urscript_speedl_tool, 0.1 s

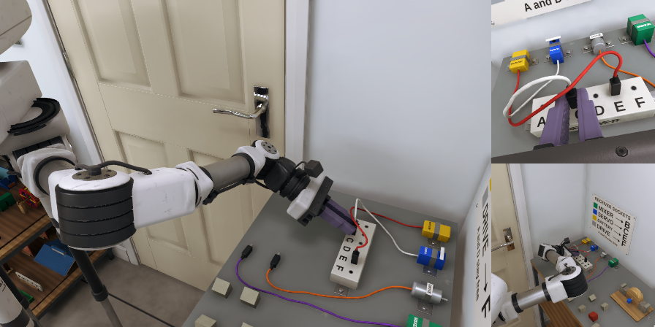R 177 541 518, 78 49 -40, -46 1 -89, 11. Base. Camera 608, -4 59 81, 100 6 0

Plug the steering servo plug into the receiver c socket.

speedl(in_tool([-0.010, 0.004, 0.037, 0.00, 0.00, 0.00]), a=5)
rq_move(255)
set_base([0.000, 0.000, 0.00])
